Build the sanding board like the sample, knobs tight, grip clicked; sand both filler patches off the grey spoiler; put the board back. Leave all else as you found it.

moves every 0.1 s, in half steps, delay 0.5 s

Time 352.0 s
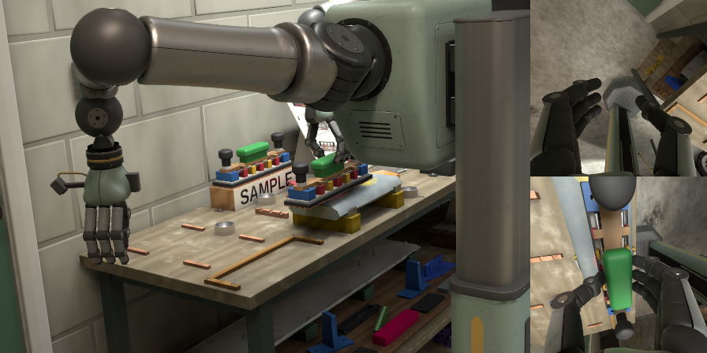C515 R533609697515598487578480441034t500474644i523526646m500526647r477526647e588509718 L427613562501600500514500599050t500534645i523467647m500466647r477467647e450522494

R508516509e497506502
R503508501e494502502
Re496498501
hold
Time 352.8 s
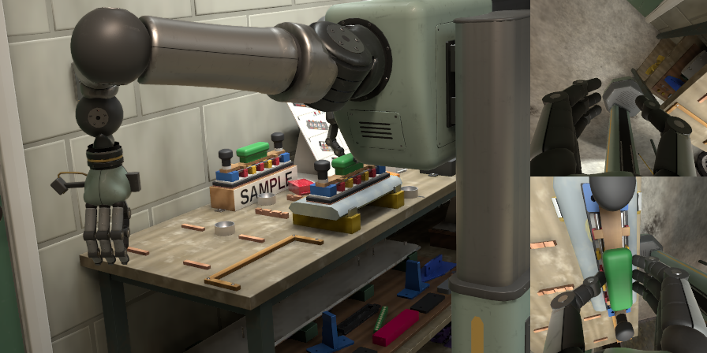C515 R545613715515598487578480440034t500474644i523526647m500526647r477526647e603514719 L427613562500600500514500599050t500534645i523467647m500466647r477467647e450522494

R502492499
hold
hold
hold
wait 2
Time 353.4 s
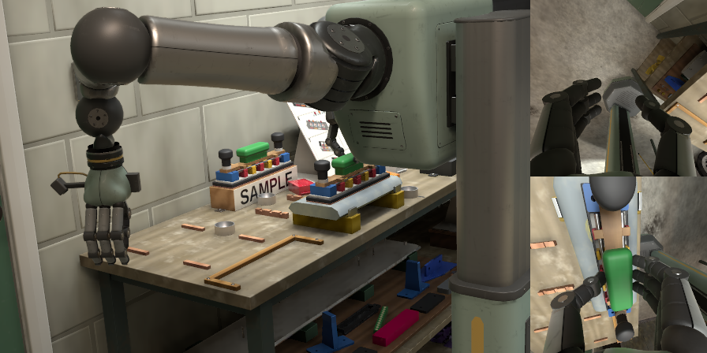C515 R545613715515598487578480440034t500474644i523526647m500526647r477526647e602514719 L427613561500600500514500599050t500534645i523467647m500466647r477467647e450522494

hold
R498494494
R484494475
R470496455500498500500
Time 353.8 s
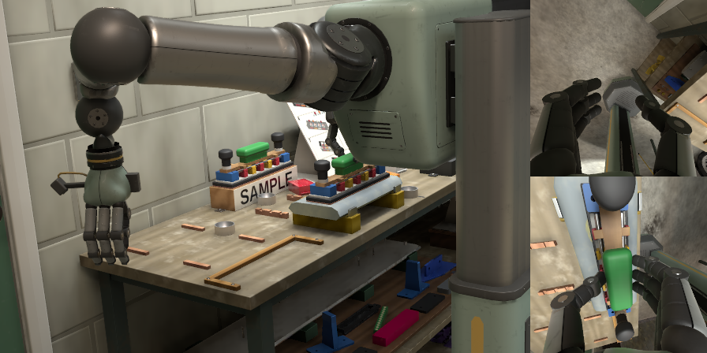C515 R545613715515598487578480440034t500474644i523526647m500526647r477526647e603514719 L427613562500600500514500599050t500534645i523467647m500466647r477467647e450522494

R474496453
R485498467
R503500491
R519500511
R534498533
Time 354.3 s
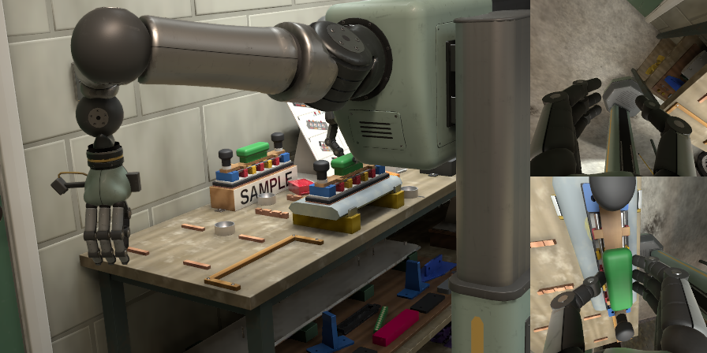C515 R543613712515598487578481440034t500474644i523526647m500526647r477526647e599514719 L428612562500600500514500599050t500534645i523467647m500466647r477467647e450522494

R542500546
R544500553
R541500552
R532498541
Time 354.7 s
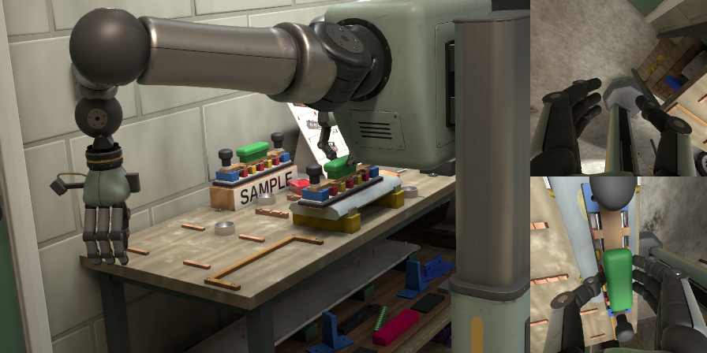C515 R540613707515598487578480441034t500474644i523526647m500526647r477526647e597513719 L427613561501600500514500599050t500534645i523467647m500466647r477467647e450522494

R520498527
R502498506
R485498488
R468498469
